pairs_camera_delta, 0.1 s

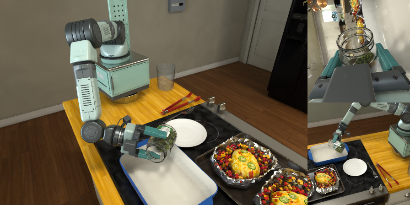R 19 145 697, 97 23 3, -22 87 44, 84. Camera 611, -2 -86 -52

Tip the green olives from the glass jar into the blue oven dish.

position x=+1 y=+8 z=+0 rotation rx=+7.5 ry=+5.4 rz=+0.3 grip=-10
